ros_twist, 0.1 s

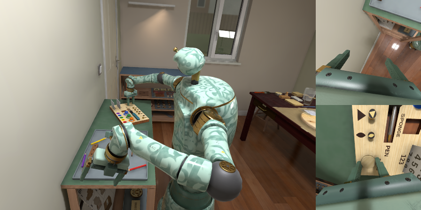R 414 -667 39, 0 0 -100, 78 63 0, 40. L 486 372 220, 42 -9 -90, -90 -16 -41, 105. Base. Camera 367 873 735, -11 -90 -41, -99 10 6

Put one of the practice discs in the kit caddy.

right_twist: {linear: {x: -0.003, y: 0.001, z: -0.003}, angular: {x: 0.04, y: -0.02, z: 0.00}}
right_gripper: {position: 0.038}
left_twist: {linear: {x: 0.000, y: 0.000, z: 0.000}, angular: {x: 0.00, y: 0.00, z: 0.00}}
left_gripper: {position: 0.105}
cmd_vel: {linear: {x: 0.000, y: 0.000}, angular: {z: 0.00}}
